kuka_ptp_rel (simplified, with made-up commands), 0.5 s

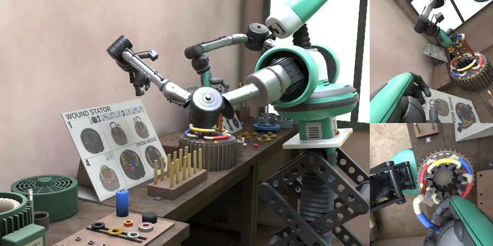R joints 126 14 -112 89 131 -103 27, 353 -50 1024, -70 -58 -41, 30 28 -91, 0, tips 17 35 106, 19 56 109, 7 45 62, -10 43 56, -22 42 51. L joints 63 54 -18 79 111 -100 -57, 513 313 1061, 6 -28 -96, -16 94 -29, 13, tips 18 -27 106, 17 -67 108, 6 -43 74, -10 -40 66, -22 -39 60. Torso joints 220. Base. Camera -332 1619 1250, 46 -87 -18, -88 -47 1

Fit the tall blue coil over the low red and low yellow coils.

R: PTP_REL {A1 -1.18, A2 -0.53, A3 -0.80, A4 0.25, A5 -0.39, A6 0.35, A7 1.00}
R: GRIP(0.3)
L: GRIP(12.9)
